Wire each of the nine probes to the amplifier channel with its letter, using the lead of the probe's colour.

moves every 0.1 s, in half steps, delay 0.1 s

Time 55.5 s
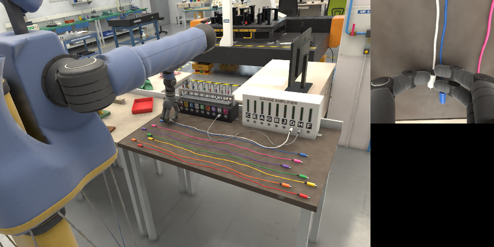C528 R461695628491600502439496421006t500485659i515512660m485514660e511556541

Ri500498499
Ri500497499m500496498
Rt500504498
R498498500i500497498
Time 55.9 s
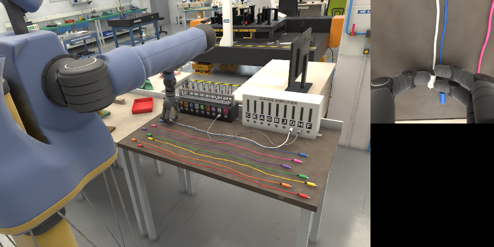C528 R461695628491600502439496421006t500485659i515512660m485514660e511556541

R498486500500502500500t500505497i500496498m500495498
R498470500500504500500
R498444498500514500500
R499426496500524500500t500507496i500496498m500494497e514464486
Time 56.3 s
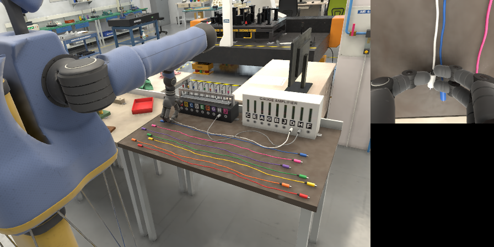C528 R461692628491600502437496423005t500485659i515511659m485513660e513553539

R508426497500532500500e516464483
R515440496500536498500
R523462494500538498500t500508495i500495497m500492496
R529480493500538500500
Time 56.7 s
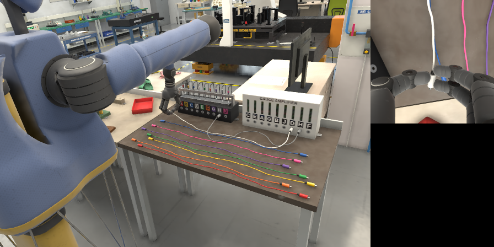C528 R464678627493600505420497440005t500485659i515511659m485513660e517547535

R534492495500538500500
R533496493500538498500t500510494i500493497m500491496
R533498493500538498500
R533498493500538500500
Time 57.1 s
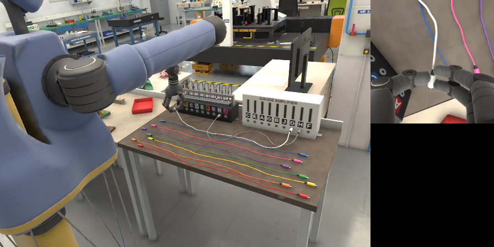C528 R472677626495600507406498465005t500485659i515511659m485513660e522549530

R534496495500538498500t500511493i500492496m500490495
R536496494500538498500e512512488
R532496495500538498500t500512492m500489494e512510488
R534496495500538498500e512512488
